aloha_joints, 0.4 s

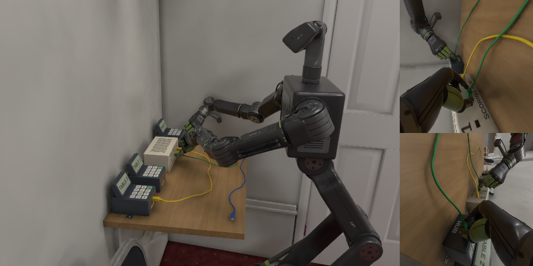R joints 30 46 2 52 90 -82 -141, 542 -487 50, 70 3 -71, -7 100 -2, 4, tips 16 34 125, 15 63 126, 7 43 72, -10 40 65, -22 40 58. L joints 62 -10 -87 60 36 -31 -27, 538 -247 53, 69 -9 -71, 13 99 0, 12, tips 16 -28 124, 15 -67 125, 6 -43 72, -10 -41 61, -21 -39 56. Torso joints 436. Base. Camera 297 1283 757, 9 -93 -36, -99 -10 1
[1.078, -0.177, -1.514, 1.040, 0.626, -0.546, -0.467, 0.12, 0.016, -0.028, 0.124, 0.015, -0.067, 0.125, 0.006, -0.043, 0.072, -0.010, -0.041, 0.061, -0.021, -0.039, 0.056, 0.522, 0.798, 0.036, 0.900, 1.578, -1.423, -2.467, 0.04, 0.016, 0.034, 0.125, 0.015, 0.063, 0.126, 0.007, 0.043, 0.072, -0.010, 0.040, 0.065, -0.022, 0.040, 0.058, 0.436, 0.000, 0.000, 0.000]

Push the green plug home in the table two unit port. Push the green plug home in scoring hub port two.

[1.062, -0.160, -1.517, 1.093, 0.601, -0.562, -0.455, 0.13, 0.015, -0.028, 0.124, 0.015, -0.067, 0.125, 0.006, -0.044, 0.074, -0.010, -0.041, 0.065, -0.021, -0.039, 0.059, 0.522, 0.798, 0.036, 0.900, 1.578, -1.423, -2.467, 0.01, 0.016, 0.036, 0.124, 0.015, 0.060, 0.125, 0.006, 0.043, 0.072, -0.010, 0.040, 0.065, -0.021, 0.040, 0.059, 0.436, 0.000, 0.000, 0.000]
